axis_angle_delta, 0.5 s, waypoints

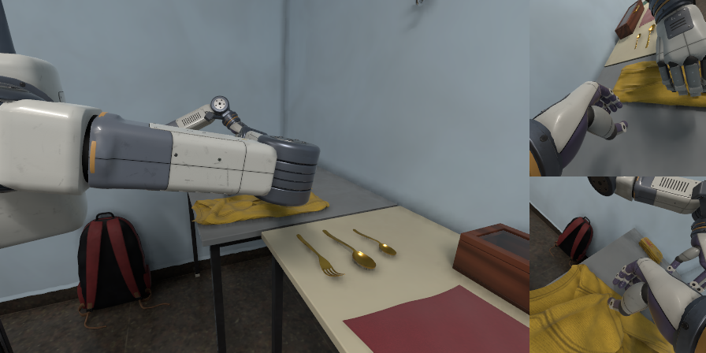R 507 129 840, -1 19 -98, 2 98 19, 27, tips 15 26 125, 21 68 125, 4 68 125, -12 68 122, -28 70 109. L 653 217 902, 6 -14 -99, -45 88 -15, 28, tips 15 -26 124, 21 -68 125, 4 -68 125, -12 -68 122, -28 -70 109. Camera 144 -613 1142, 54 78 -31, 82 -57 0

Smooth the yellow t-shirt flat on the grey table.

right position: 6.9 -10.2 6.2; rotation: -0.12 0.06 -0.99 33.4; gripper: 2.7; thumb: 0.0 0.0 0.0; index: 0.0 0.0 0.0; middle: 0.0 0.0 0.0; ring: 0.0 0.0 0.0; little: 0.0 0.0 0.0
left position: 3.6 -1.3 0.2; rotation: -0.13 -0.11 0.99 9.8; gripper: 2.7; thumb: 0.0 0.0 0.0; index: 0.0 0.0 0.0; middle: 0.0 -0.1 0.0; ring: 0.0 0.0 0.0; little: 0.0 0.0 0.1
